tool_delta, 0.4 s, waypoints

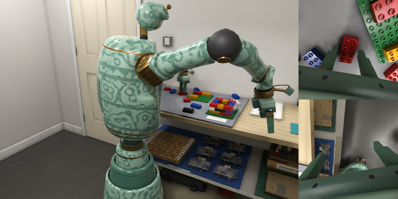R 473 407 831, 26 97 4, -19 9 -98, 110. L 248 530 1618, 0 100 -1, 32 -1 -95, 45. Base. Camera 571, 0 35 94, 100 1 0

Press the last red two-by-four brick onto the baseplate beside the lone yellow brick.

R500500500 L500500506500500500500 B500500500
